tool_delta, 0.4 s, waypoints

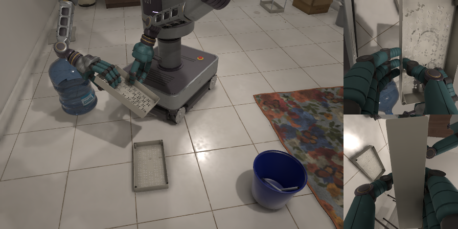R -351 837 1171, 82 47 -33, 48 -88 -6, 5, tips 0 -24 232, 37 9 230, 0 10 230, -37 11 230. L -250 866 1255, -40 88 -25, -26 -37 -89, 0, tips 0 14 231, 37 -10 231, 0 -12 232, -37 -13 232. Camera 1291, -2 68 74, 100 2 0

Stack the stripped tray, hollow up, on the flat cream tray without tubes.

R500507469500500502560t500471499i500536504m500536504r500536504 L500500500500500500500t500478490i500513494m500513494r500513494
